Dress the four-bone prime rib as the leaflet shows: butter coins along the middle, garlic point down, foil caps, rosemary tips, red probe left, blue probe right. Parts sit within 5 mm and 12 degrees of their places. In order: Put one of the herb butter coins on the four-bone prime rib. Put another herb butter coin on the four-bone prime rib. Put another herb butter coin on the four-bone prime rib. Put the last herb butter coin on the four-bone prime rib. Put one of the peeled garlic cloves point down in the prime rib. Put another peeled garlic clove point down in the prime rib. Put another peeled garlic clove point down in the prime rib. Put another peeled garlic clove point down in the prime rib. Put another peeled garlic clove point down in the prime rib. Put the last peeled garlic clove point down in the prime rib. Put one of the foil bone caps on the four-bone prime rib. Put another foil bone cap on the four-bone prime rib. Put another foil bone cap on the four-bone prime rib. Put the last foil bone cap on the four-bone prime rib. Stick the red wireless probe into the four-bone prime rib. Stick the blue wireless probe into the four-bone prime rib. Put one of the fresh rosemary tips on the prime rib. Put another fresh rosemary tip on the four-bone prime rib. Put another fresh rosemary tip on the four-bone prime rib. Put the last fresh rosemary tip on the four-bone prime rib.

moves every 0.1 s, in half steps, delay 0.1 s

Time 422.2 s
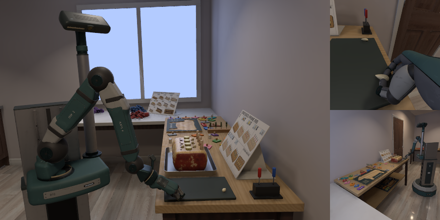C511 R507637481534584543579500438003t518533606i518559608m506544568e439511475

R501472504497496500500
R502454517490486498500t500500499m500500499
R504442531482476498500
R508436544475468496500m500500501
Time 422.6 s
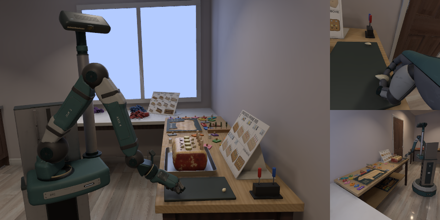C511 R508629484531587540584495446004t518533606i518559608m506544567e431506476

R510430553471462494500m500500501
R511428557469460493500
R510428559469460493500
R510428559468460491500
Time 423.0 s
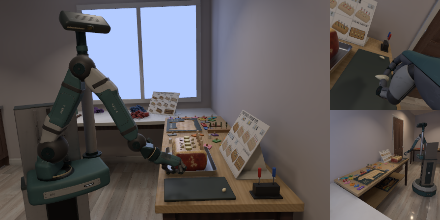C511 R510614495525593527595481476004t518533606i518559608m506544568e418499480

R508428560469460490500
R510430561469460490500
R508436563468460489500
R508444566469460487500
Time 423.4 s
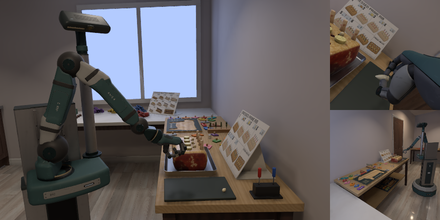C511 R512599506527596511595472511004t518533606i518559608m506544568e409496481

R509452570469460487500
R509464573469460487500
R510474577471460486500
R510486583472460485500
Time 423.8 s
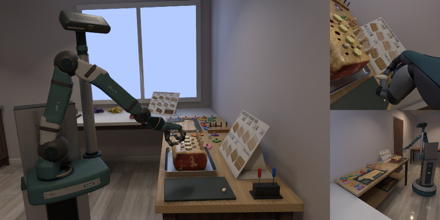C511 R515591521535594498584469545004t518533606i518559608m506544568e407496484

R509496587472460485500
R510506588473462482500
R510510588473462479500
R510516588471462480500t500502500i500497499
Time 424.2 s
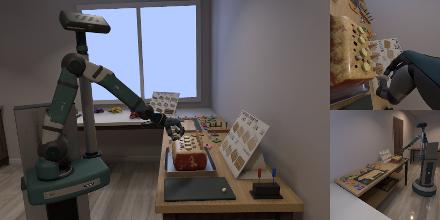C511 R518591538549587491563472573004t518533606i518558608m506544568e413498490

R510522588471462480500
R510526588473464476500m500500499
R507530588473464476500t501502499i501496498
R507532588472464475500t501503499
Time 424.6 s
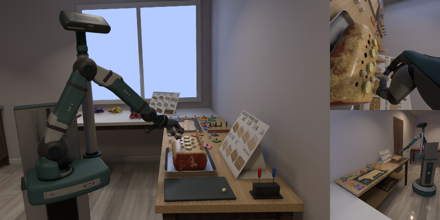C511 R521596556565575488536483592003t518533606i518558608m506544567e421503499

R507532585474466475500
R507526570480474478500
R503518548487482485500
R499510525493490493500
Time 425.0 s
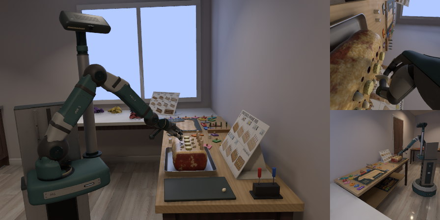C511 R523601571578562492515494599003t518533607i519558608m506544567e426509507

Rt500502499i500498499
hold
Rm500500501
R500500500
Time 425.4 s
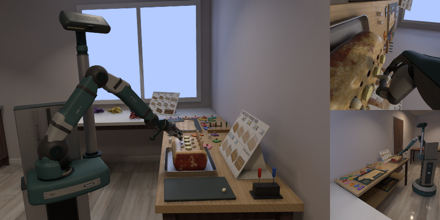C511 R523601572579561492514495599003t518533607i518558608m506544567e427510508

R500508500
R500518500t500501499m500500501
R500522500m500500502
R500522500
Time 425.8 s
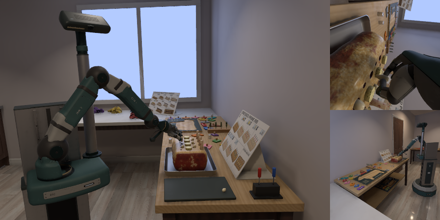C511 R523604572579561492514495599003t518533607i518558608m506543568e428511509

R499520499m500500502
R499520499i500498500m500500502
R500516500
R500510500t499500500i500499500
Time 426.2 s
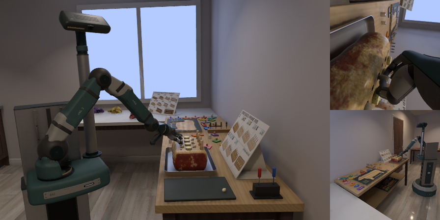C511 R523608572579561492514495599003t518533606i518558608m506543570e430512510

Rt499500500i500499499m500500499
Rt500499500i500501499
Rt501497500i500502499
hold
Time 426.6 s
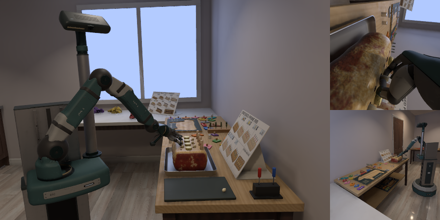C511 R523609572579561492514495599005t518532607i518560608m506543570e430513510

Rt500498500
Rt500501500i500502500m500500502
Rt499502500
R500500500m500500502
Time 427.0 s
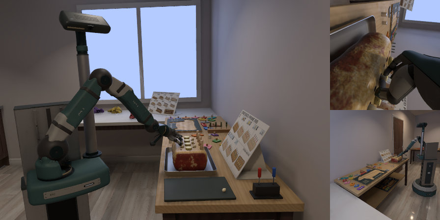C511 R523609572579561492514495599007t518531607i518562608m506543571e430513510

Rm500500502
Rm500500502
Rm500500502
R500498500
R500486500
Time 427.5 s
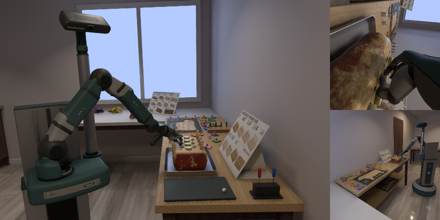C511 R523609572579561492514495599006t518532607i518562608m506543573e430513510

R500474497t500494501i499505500
R505464485504506504500
R513460467511514512500
R524466443520526519500t500498499
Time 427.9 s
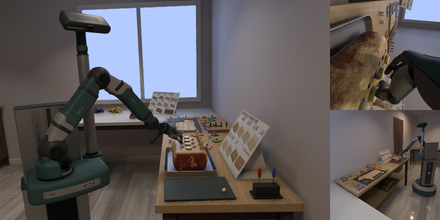C511 R524603570577563491517493598013t518527607i517566608m506543574e427510506

R532474422526534525500
R535480414527538527500
R537480413528540525500
R537484413530540524500
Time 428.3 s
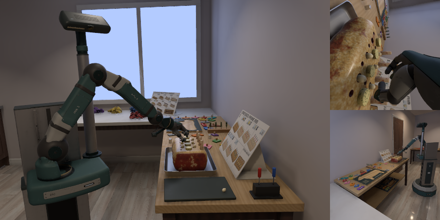C511 R530598554561578487544481588014t518526606i517567608m506543574e427506499

R537484413529540523500
R537488410530542521500
R537492410529542520500
R535496411530542518500
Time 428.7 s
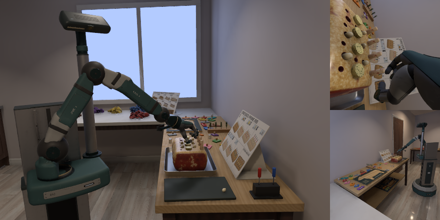C511 R537596536543590490572473564014t518526606i517567608m506543574e428506493

R535502411530542518500
R534510412530542516500
R531522415530542516500
R529532419532542514500
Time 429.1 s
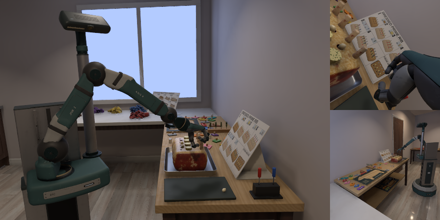C511 R544598519529596500591473532014t518526606i517567608m506543574e432507488

R528542421531542513500
R528552423532542511500
R525560426532542511500
R523566428532542511500
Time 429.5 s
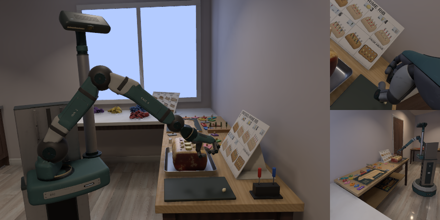C511 R549608503521597516598479495014t518526606i517567608m506543574e440513483

R523568428533544510500
R523568428532544509500
R520564430529542509500
R517550444524534505500
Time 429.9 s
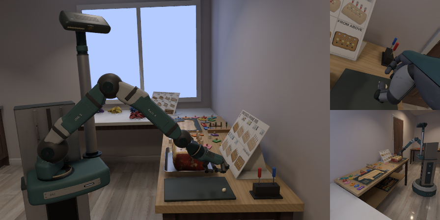C511 R554622489521592532592493461014t518526606i517567608m506543574e449521478

R510536461517524504500
R504518478507512502500
hold
hold
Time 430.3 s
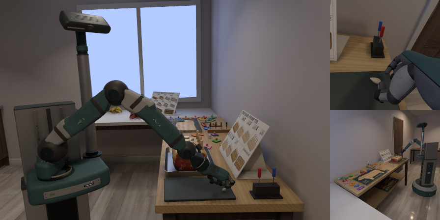C511 R557629483524589539585500447014t518526606i517567608m506543574e452524476

R499498499500500500500
R500502500
R506512503503504497500
R510524508506506495500
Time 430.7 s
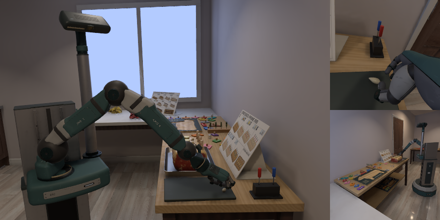C511 R557629483525589539584500446014t518526606i517567608m506543574e453525476

R511532512506504495500
R511536512504502496500
R508528509
R505518506
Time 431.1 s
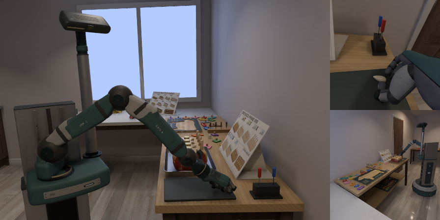C511 R559636485528587542583500445014t518526606i517567608m506543574e457530477

R503510503
R501506501
hold
Rt499500500
Rt500505500i501495500
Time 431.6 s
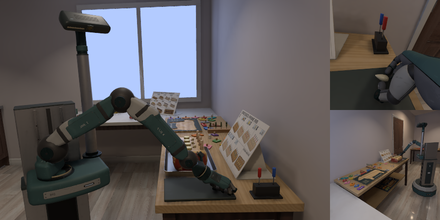C511 R560637486528586542583500445014t518526606i517567608m506543574e457531477

hold
hold
Ri500495500
Rt499502500i500495500
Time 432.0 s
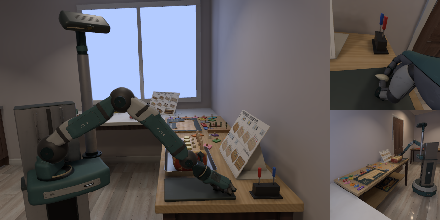C511 R560637486528586542583500445007t518531606i518562608m506543574e457531477

Rt499498500
Rt499496500i500495500
Rt500500499i500499499
Rt500503500i500499499m500500497
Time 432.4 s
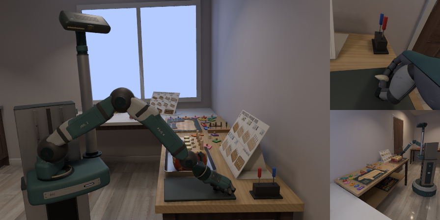C511 R560637486528586542583500445006t518529606i518557608m506543574e457532477

hold
Rt500503500i500499500m500500497
Ri501497499m500500497
Rm500500497
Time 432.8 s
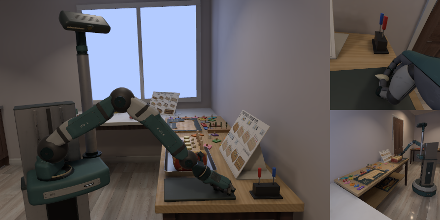C511 R560638486528586542583500445003t518533606i518558607m506543570e457531477

Rm500500497
Ri500497499m500501498
R500494500
R500480503499498501500
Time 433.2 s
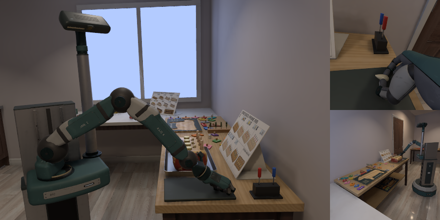C511 R560637486528586542583500445004t518533606i519558608m506544567e457531477

R497462511494492500500i500498499
R492444526487484495500
R487430542480474493500
R482422554475466493500m500500501
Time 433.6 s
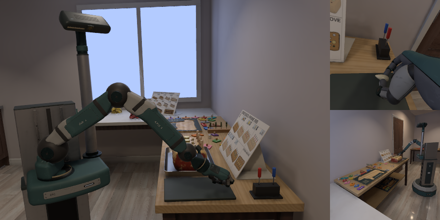C511 R558626491526589537589493455004t518533606i518558608m506544567e452524479

R480416561471462491500t499501499
R478414565469460490500
R480414567469462490500
R480416567469462490500
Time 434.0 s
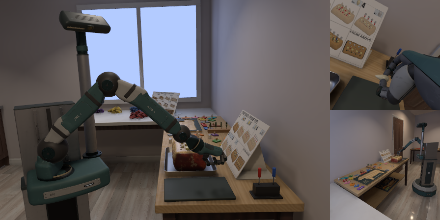C511 R554610502524594525596481481004t518533606i518558608m507544568e444516483

R478418568469462487500
R477420570469462487500
R474428572469462487500
R472440577468460486500
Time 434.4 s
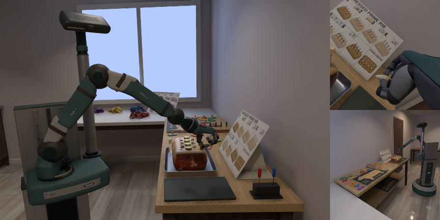C511 R549591517529595508594470519004t517533606i518558608m507544568e432507487

R470454584470460484500
R469466588471460483500
R466482593471460483500
R464494597473460482500
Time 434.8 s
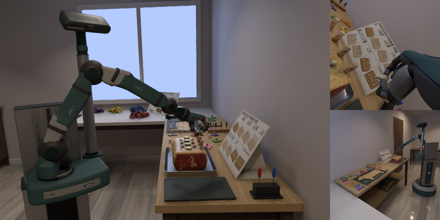C511 R543584534540591496579468553004t517533606i518558608m507544568e427504491

R463506599473460482500
R463516596473460482500
R463524596473462479500
R463530596474462478500
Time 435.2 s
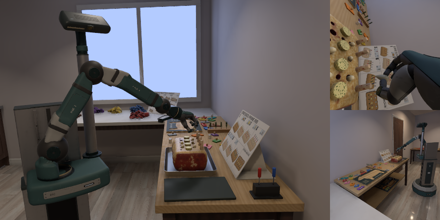C511 R536586554555583491554472579004t517533606i518558608m507544568e426505498

R461536594474462475500
R461542594474462475500
R463546593476464473500
R463548593474464472500
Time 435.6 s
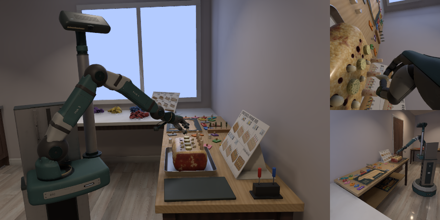C511 R529594574572569494526482595004t517533606i518558608m507544568e428510507

R465542580480470475500
R474530561485478481500
R483518537492486488500t500501499
R491508517496494496500
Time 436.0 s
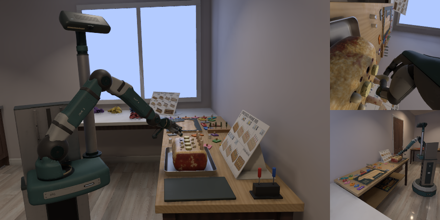C511 R524601587582557499507491599004t517533606i518558608m507544568e429515514

hold
hold
hold
R500508500
R500518500i500499500
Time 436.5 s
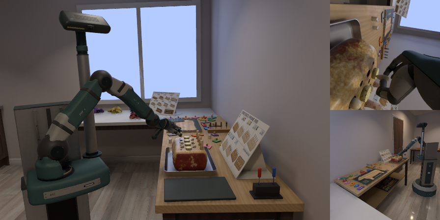C511 R524601588582557500506492599004t517533606i518558608m507544568e429515515

R500522500m500500501
R500522500t500500499m500500502
R499520499
R499520499t500499500m500500502
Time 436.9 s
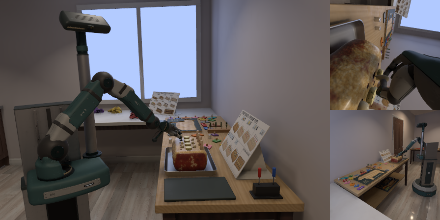C511 R524606588582557500506492599004t517533606i518559608m507544569e431517516

R500516500
R500510500
Ri500500499
Ri500501500m500500499
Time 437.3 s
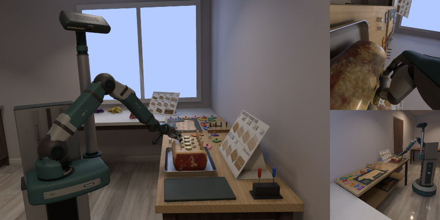C511 R524609588582557500506492599005t517532606i518558608m507544570e432518517

Rt500499499i500502500
hold
Rt500499500
Rt500501501i499502500m500500502
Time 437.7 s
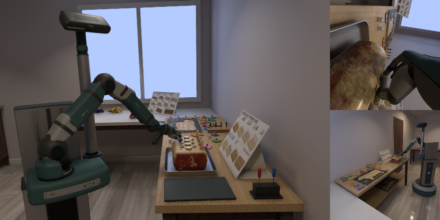C511 R524609588582557500506492599006t517531605i518560608m507544569e432518517

Rm500500503
R500498500i500502500m500500502
R500488500m500500502
R500474500t500495500i500506499m500500502
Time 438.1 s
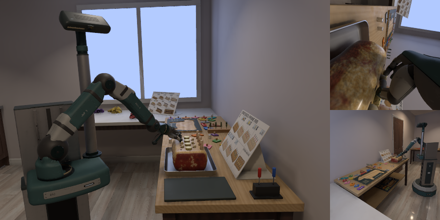C511 R524609588582557500506492599006t517532606i518562608m507544572e432518516

R502462493504504507500
R506456486506510516500t500495501i499504500m500500502
R515458478510518529500t500498500
R521464470514526539500t500499500
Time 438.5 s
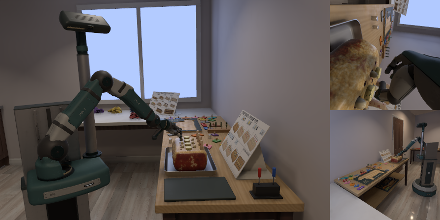C511 R525601586577563498512489599014t517527606i517567608m507544574e429514513

R524470464516530542500
R523474463515532540500
R525480462515534540500
R525484462515536538500
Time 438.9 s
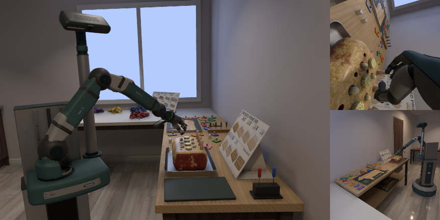C511 R529595578553584491538486591015t517526606i517567608m507544574e430512509

R525490459515538538500
R525494459514538536500
R526498457512540535500
R526500457511540533500
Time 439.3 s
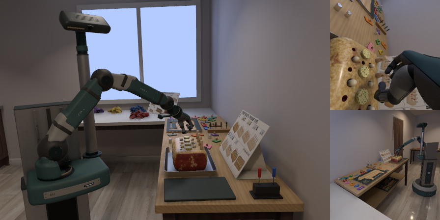C511 R533594570525596490565491575015t517526606i517567608m507544574e434514507

R528498456513542532500
R526498457511540530500
R520500466507532523500
R514500477506522516500
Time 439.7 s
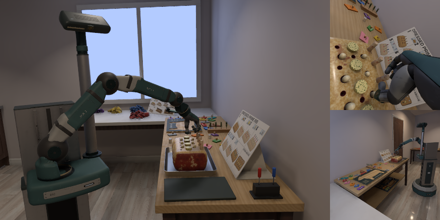C511 R537594561499600495585503552015t517526606i517567608m507544574e440519505

R508498488504512507500
hold
R500500497
hold
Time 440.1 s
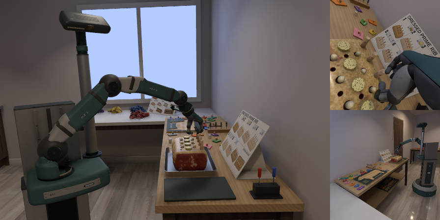C511 R538594559494600497589507545015t517526606i517567608m507544574e441519505

Ri500501500
Rt513507503i500508503m499500505
Rt536524500i500534509m498511531
Rt547542489i502560500m497554551
Rt537556475i508563487m498597530
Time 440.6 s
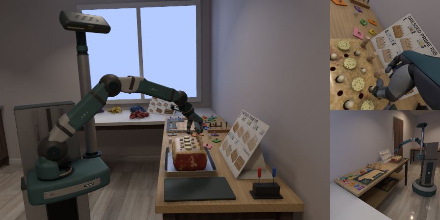C511 R538594559494600497589507545014t540538610i516587616m505546593e441519505

Rt509557466i508539485m500599496
Rt490542473i508516489
Rt487522484i504505495m501515491
Rt493506498i503499501m500492506
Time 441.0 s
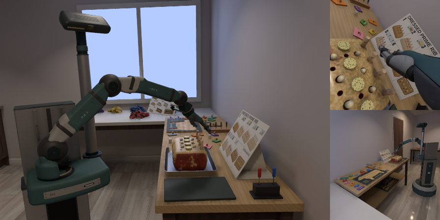C511 R538594559494600497589507545030t562600576i525639602m504650605e441519505

Rt495493509i502492507m500449522
Rt491484517i502478517m501405497
Rt480479517i502474517m501406457
Rt481483511m500440442
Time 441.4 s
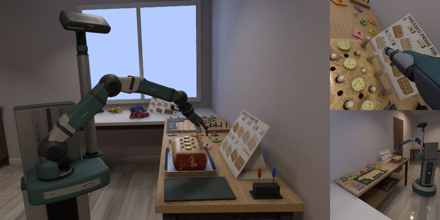C511 R538594559494600497589507545000t552593587i528627612m506576622e441519505

Rt484492504i500490505
Rt493497500i500495503m500498485
Rt498497501m500500493
Ri500498501m500501495
